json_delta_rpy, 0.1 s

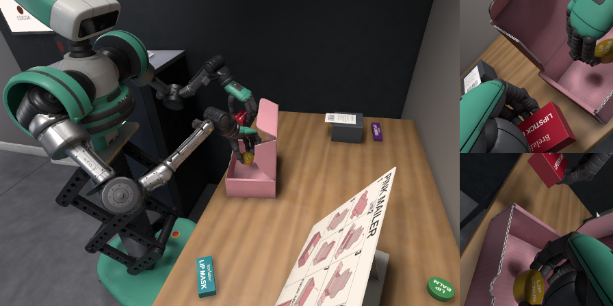R 509 12 78, 21 -8 -98, 34 94 -1, 40, tips 15 18 124, 21 73 125, 4 73 125, -12 67 122, -27 70 109. L 477 186 134, 0 0 -100, -94 34 0, 45, tips 15 -14 124, 21 -74 126, 4 -75 125, -13 -74 122, -27 -90 109. Base. Camera 635 -786 649, -18 80 -57, 98 16 -9

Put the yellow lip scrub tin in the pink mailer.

{"right": {"position": {"x": 0.1, "y": -0.5, "z": -11.3}, "grip": 0.26}, "left": {"grip": 0.32}}
